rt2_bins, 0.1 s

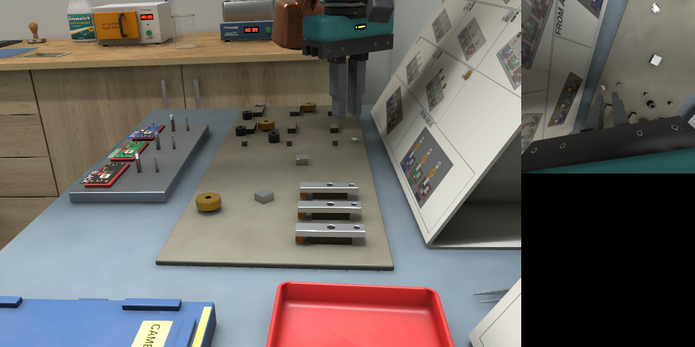R 968 -2 53, 0 0 -100, -94 -33 0, 15. Camera 769 -625 230, 11 92 -38, 99 -14 -5

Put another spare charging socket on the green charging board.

0 128 128 124 128 128 133 221
